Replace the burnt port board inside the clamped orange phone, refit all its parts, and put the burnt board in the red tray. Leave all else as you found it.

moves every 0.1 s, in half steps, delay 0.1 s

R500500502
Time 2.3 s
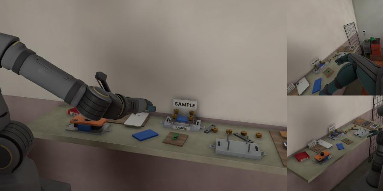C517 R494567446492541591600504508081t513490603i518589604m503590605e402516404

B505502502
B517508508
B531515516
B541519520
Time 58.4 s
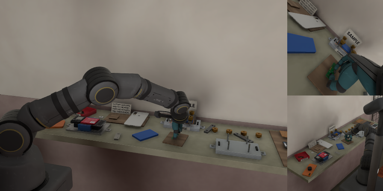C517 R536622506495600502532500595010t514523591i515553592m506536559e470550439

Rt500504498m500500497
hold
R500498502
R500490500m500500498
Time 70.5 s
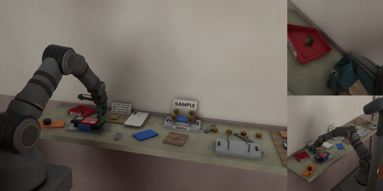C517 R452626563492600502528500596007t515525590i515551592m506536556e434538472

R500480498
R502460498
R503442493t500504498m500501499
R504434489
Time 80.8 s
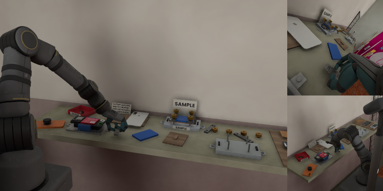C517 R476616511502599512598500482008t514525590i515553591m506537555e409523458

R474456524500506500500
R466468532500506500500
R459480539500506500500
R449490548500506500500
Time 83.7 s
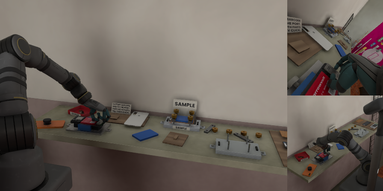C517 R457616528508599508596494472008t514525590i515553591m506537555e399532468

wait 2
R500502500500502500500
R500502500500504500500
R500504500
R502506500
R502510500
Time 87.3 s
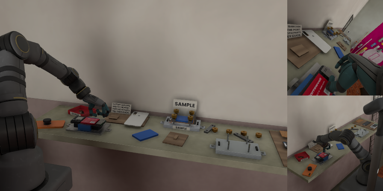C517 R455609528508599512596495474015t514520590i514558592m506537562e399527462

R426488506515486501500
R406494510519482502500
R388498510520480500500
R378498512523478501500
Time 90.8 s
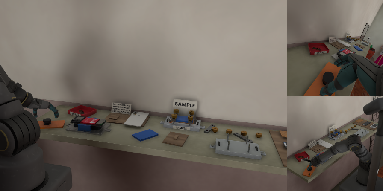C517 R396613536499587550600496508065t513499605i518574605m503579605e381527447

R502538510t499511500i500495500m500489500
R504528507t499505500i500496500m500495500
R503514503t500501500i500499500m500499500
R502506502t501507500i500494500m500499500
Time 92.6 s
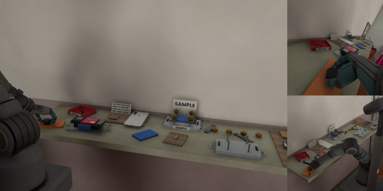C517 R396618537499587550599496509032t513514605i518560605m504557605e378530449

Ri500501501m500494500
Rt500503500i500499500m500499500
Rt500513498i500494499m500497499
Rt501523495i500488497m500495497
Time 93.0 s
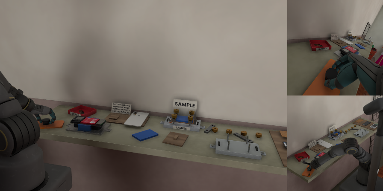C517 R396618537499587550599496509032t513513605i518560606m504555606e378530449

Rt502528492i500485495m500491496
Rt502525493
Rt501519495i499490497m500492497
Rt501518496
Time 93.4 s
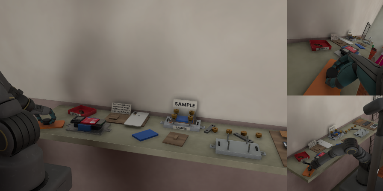C517 R396619537499587550599496509027t513517604i518557605m503555605e378530449

hold
hold
R502488500
R504476499
R506456501500504500500
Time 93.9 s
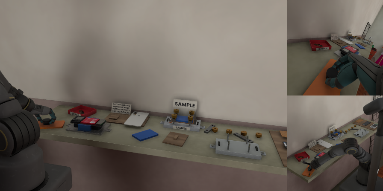C517 R396618537499587550599496509027t513516605i517557605m503555605e379529449

R508442500500508500500
R514438499500512500500
R520442498498512500500
R530452498498512500500
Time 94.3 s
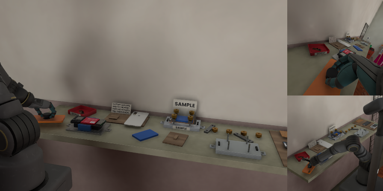C517 R398609537501587550600496505027t513516605i517557605m503555605e384525447

R540462498500510500500
R550474496500510500500
R562484493500512500500
R580492493500516500500
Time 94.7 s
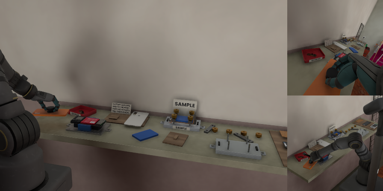C517 R404603536504587549600496499027t513516605i517557605m503555605e388523445

R600496491500518500500
R618498489500522498500
R628498487500524498500
R622500486500522500500
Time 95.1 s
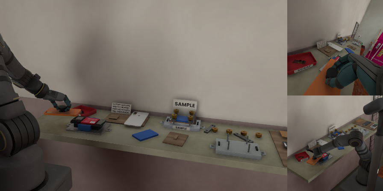C517 R423602534511587548599496486027t513516605i517557605m503555605e392522447

R610504487500520500500
R590510489502516500500
R568516492502514500500t500519496m501493498
R544524497502510500500
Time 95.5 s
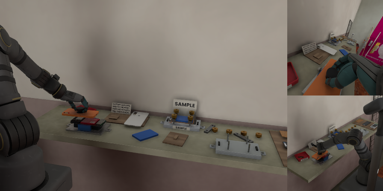C517 R438603532515587547597496477027t513516605i517557605m503555605e393522450

R528526496500508500500
R514522499
hold
hold
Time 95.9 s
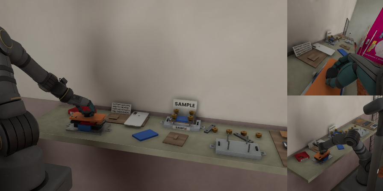C517 R443607532517587547596496473027t512516605i518557605m504555605e392524453

hold
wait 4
R504500499499502504500
R504502501495504507500
R504506501495506507500
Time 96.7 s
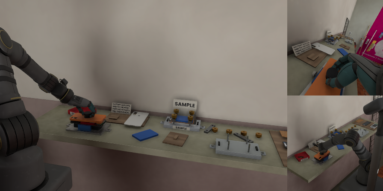C517 R443608532516588546596497472027t512516605i518557605m504555605e393524453

R504510501
R504514499
R502514500t502519495m500492497
R500516500
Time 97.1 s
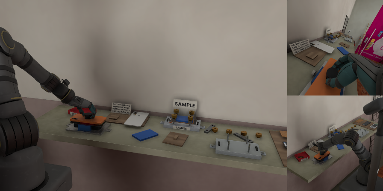C517 R443610532516588545595498470027t512516605i518557605m504555605e393525455

R500516502
R502518502
R502520502t503520495i500489497
R500518502500500502500t503522494i500488497m500491497
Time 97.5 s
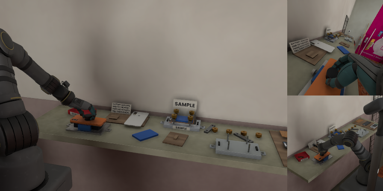C517 R444611532516588545595498470027t513516605i518556605m504555604e392526456

R500516502t503525493i499487496
Rt502526492i499486496
Rm499491498
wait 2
R500508502
R500500500
R500496500
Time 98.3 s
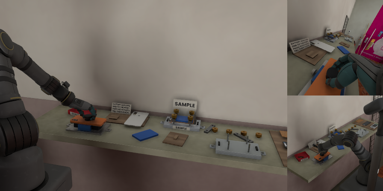C517 R444611532516588545596498471026t512517604i518556605m504555604e392526456

R500494500
R500494500
hold
hold
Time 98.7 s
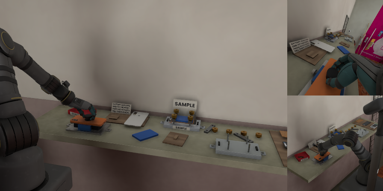C517 R443611532515588545595498470026t512517604i518557605m503555605e392526455

R502500500500500500500
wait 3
Rt502522495i499487496
R502498500t501509499i500495499m500496499
Rt500499500i500501500m500501500
R500498500
R500498500t500499500i500502500m500502500
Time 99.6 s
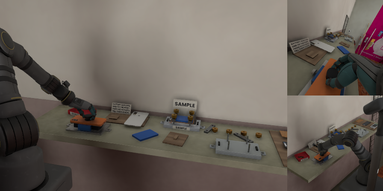C517 R444611532516588545595498470029t512515605i518558605m503556605e392526456

Rt500499500i500502500m500503500
Rt500496500i500504500m500505500
Rt501492500i500509500m500514500
Rt501494500i500509500m501514499
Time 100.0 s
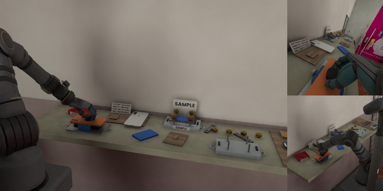C517 R443610532515588545595498470044t512510605i518565605m503566606e392526455

Rt501497500m501508500
hold
hold
Ri499501500m500499500
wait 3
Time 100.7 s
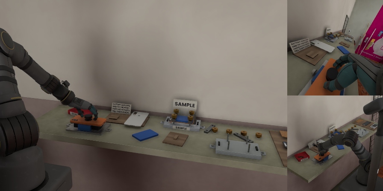C517 R443610532515588545595498470050t513508605i517570605m504570605e392526455

R502498500
hold
R502496500
R502482500
R502462500
R502434500
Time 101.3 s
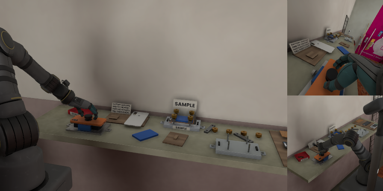C517 R443607532515588545596498470050t513508605i517570605m504570605e393524454

R502412500
R502410502
R502424502
R502452502
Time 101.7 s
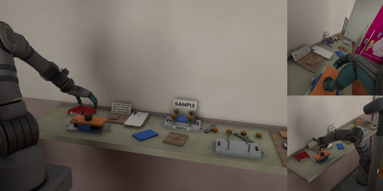C517 R443594532515588545596499471050t513508605i517570605m504570605e399520447

hold
hold
R500498500
hold
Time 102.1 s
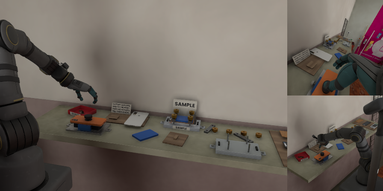C517 R443591532515588545595498470050t513508605i517570605m504570605e400519446

hold
hold
hold
hold
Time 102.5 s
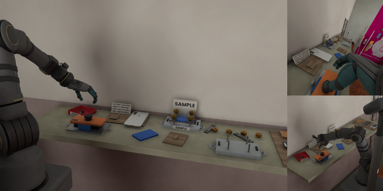C517 R443591532515588545595498470050t513508605i517570605m504570605e400519446

hold
hold
hold
hold
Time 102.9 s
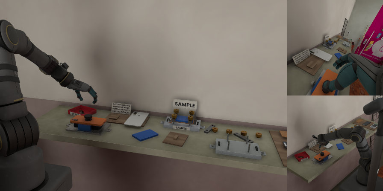C517 R443591532515588545595498470050t513508605i517570605m504570605e400519446

done
